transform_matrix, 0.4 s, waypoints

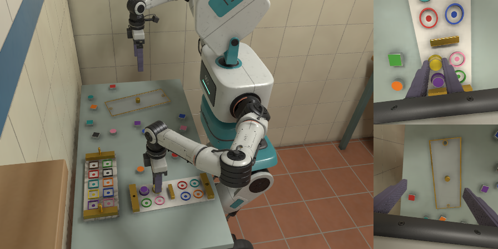R 373 -346 201, 0 0 -100, 0 100 0, 128. L 387 259 29, 0 1 -100, -2 100 1, 29. Base. Camera 515 1070 1014, -20 -74 -64, -97 23 5
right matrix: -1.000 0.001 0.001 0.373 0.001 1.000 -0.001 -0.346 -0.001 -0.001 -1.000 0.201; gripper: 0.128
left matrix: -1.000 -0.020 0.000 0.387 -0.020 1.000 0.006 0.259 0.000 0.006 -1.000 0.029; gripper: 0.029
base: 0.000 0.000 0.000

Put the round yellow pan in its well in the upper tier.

right matrix: -1.000 0.001 0.001 0.372 0.001 1.000 0.000 -0.346 -0.001 0.000 -1.000 0.201
left matrix: -1.000 -0.019 0.001 0.387 -0.019 1.000 0.005 0.259 -0.001 0.005 -1.000 0.023; gripper: 0.021
